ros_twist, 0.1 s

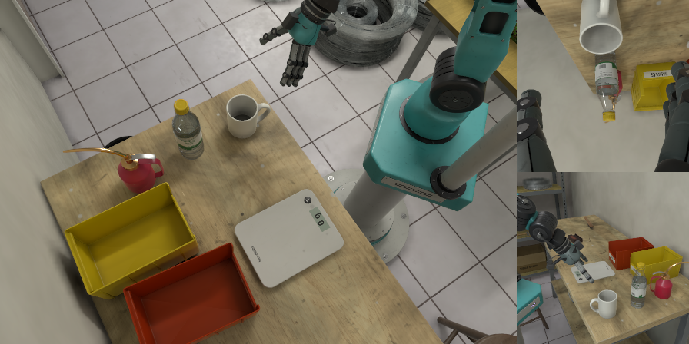R 425 135 237, 38 41 -83, -73 69 1, 106, tips 0 -64 122, 19 63 123, 0 63 123, -19 63 123. Camera 279 720 984, 11 -38 -92, -94 -35 3

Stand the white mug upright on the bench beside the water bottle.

finished: true
